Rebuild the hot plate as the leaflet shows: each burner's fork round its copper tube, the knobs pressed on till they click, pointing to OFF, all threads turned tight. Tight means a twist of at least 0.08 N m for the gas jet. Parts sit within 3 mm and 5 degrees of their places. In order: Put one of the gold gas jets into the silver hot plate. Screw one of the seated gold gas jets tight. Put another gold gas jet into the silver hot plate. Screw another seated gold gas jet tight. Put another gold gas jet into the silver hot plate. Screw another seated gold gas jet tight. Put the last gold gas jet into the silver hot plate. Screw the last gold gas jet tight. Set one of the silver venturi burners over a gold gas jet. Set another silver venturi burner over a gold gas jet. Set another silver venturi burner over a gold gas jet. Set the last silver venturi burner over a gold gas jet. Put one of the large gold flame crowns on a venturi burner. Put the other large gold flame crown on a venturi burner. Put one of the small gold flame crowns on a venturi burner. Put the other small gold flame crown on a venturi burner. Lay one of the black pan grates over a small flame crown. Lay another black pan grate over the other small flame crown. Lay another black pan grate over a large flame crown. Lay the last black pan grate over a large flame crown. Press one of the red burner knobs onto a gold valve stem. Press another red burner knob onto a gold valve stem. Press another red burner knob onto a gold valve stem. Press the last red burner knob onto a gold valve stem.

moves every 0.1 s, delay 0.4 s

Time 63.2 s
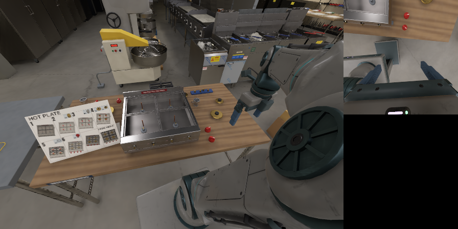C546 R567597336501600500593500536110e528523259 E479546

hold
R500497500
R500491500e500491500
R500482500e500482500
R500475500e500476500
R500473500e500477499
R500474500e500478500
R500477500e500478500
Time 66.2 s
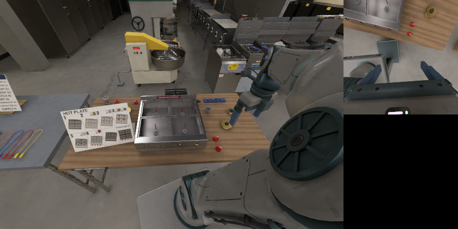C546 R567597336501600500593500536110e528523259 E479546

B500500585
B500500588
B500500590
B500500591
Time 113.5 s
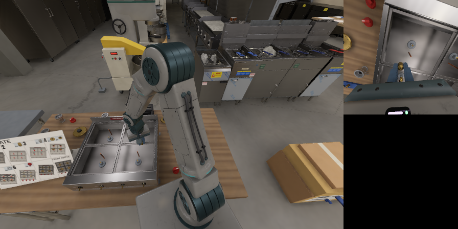C546 R450666349500600501414501449015e492535321 E479546

R496541495500486500500e477526524
R499530500500494500500
R499512500
hold
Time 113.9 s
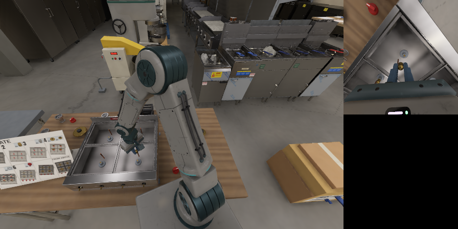C546 R444673339500600500447501415015e487540327 E479546

hold
hold
R499506499
R498511498
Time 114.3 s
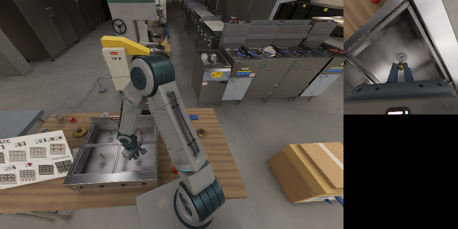C546 R444682339500600500455501411015e482545331 E479546

R498514498
R498513499
R500511500
R500509500
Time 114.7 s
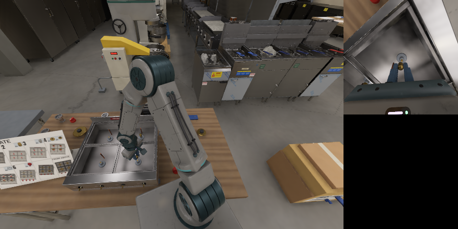C546 R443684338500600500455500411015e480546331 E479546

R500507500
R500506500500503500500
R500503500500517500500
R500501500500529500500
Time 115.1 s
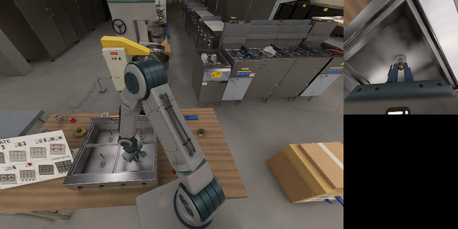C546 R443689338501600500455501411015e476549332 E479546

R500498500500524500500
R500495500500511500500
hold
hold
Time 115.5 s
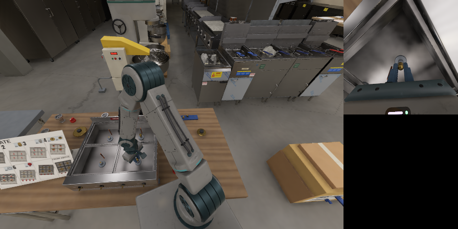C546 R443690338500600500442501418015e474550331 E479546

R500498500
R500500500500504501500
R500501500500524501500
R500501500500545500500
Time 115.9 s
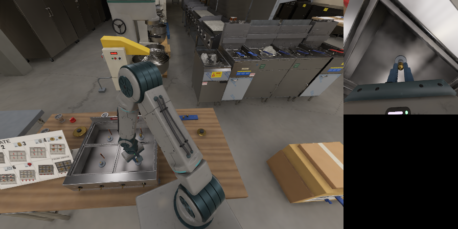C546 R443690338501600500431501428015e474549330 E479546

R500501499500558500500
R499501499500560500500
R499501499500560500500
R499501499500560500500e487500486
R498501499500561500500
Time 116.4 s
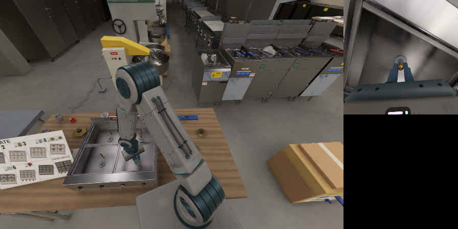C546 R443690338500600500408500461015e470549327 E479546

R498501499500561501500
R497501499500560501500
R497501499500560501500
R497501499500561501500e487503485
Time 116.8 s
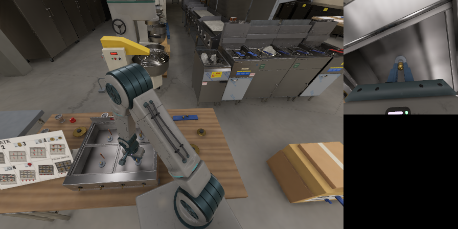C546 R443691338501600500410500543015e465548321 E479546

R496501499500561501500
R496501499500560501500
R496501500500560501500
R496501500500560501500
